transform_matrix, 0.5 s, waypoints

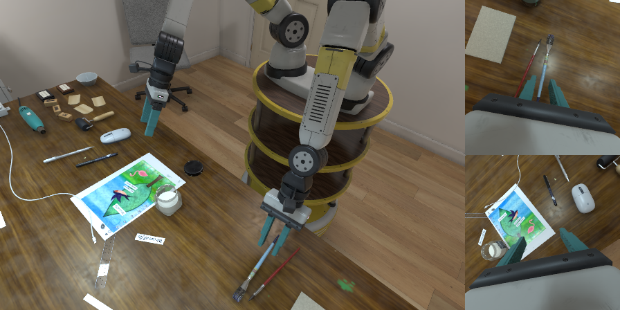R 686 -264 886, 42 -7 -91, -41 -90 -12, 84. L 691 271 790, 42 5 -91, 12 -99 0, 32. Camera 1031 413 1448, -55 -47 -69, -68 73 5
right matrix: 0.810 -0.411 0.418 0.686 -0.420 -0.904 -0.075 -0.264 0.409 -0.115 -0.905 0.886; gripper: 0.084
left matrix: 0.899 0.116 0.422 0.691 0.104 -0.993 0.053 0.271 0.425 -0.004 -0.905 0.790; gripper: 0.032

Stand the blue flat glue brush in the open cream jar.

right matrix: 0.810 -0.411 0.418 0.686 -0.421 -0.904 -0.074 -0.264 0.409 -0.116 -0.905 0.886
left matrix: 0.900 0.116 0.421 0.706 0.106 -0.993 0.046 0.272 0.423 0.004 -0.906 0.759; gripper: 0.024
